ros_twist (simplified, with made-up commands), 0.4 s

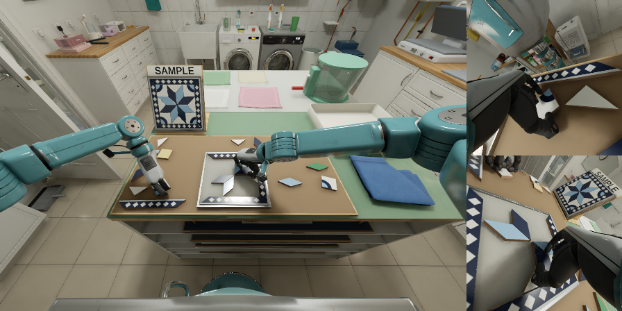R 490 -46 26, -1 1 -100, 70 71 0, 17, tips 17 25 107, 17 69 107, 6 44 63. L 429 257 16, 0 0 -100, 76 65 0, 30, tips 16 -16 107, 16 -78 107, 6 -43 74. Base. Head 0 49. Camera 147 0 510, 66 0 -75, 0 -100 0

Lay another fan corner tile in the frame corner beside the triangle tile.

right_twist: {linear: {x: 0.000, y: 0.000, z: 0.000}, angular: {x: 0.00, y: 0.00, z: 0.00}}
right_gripper: {position: 0.014}
right_thumb: {thumb_x: -0.001, thumb_y: -0.024, thumb_z: 0.009}
right_index: {index_x: -0.004, index_y: 0.025, index_z: 0.009}
right_middle: {middle_x: 0.000, middle_y: 0.000, middle_z: 0.000}
left_twist: {linear: {x: 0.000, y: 0.000, z: 0.000}, angular: {x: 0.00, y: 0.00, z: 0.00}}
left_gripper: {position: 0.023}
left_thumb: {thumb_x: 0.000, thumb_y: -0.013, thumb_z: -0.002}
left_index: {index_x: 0.000, index_y: 0.011, index_z: 0.000}
left_middle: {middle_x: 0.000, middle_y: 0.000, middle_z: 0.000}
cmd_vel: {linear: {x: 0.000, y: 0.000}, angular: {z: 0.000}}
head: {pan: 0.00, tilt: 0.00}
